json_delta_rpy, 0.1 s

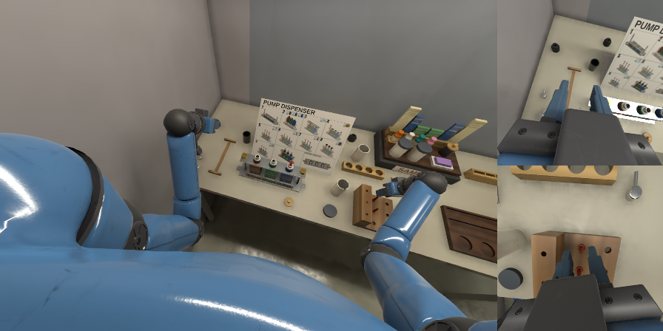R 583 -428 896, 25 7 -97, 26 -97 0, 27. L 543 313 1122, 71 2 -71, 4 -100 0, 38. Base. Head 18 58. Camera 96 21 1653, 50 16 -85, 31 -95 0

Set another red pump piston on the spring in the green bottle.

{"right": {"position": {"x": -0.1, "y": -0.1, "z": -10.5}, "rotation": {"roll": 0.0, "pitch": 0.0, "yaw": -0.2}}}
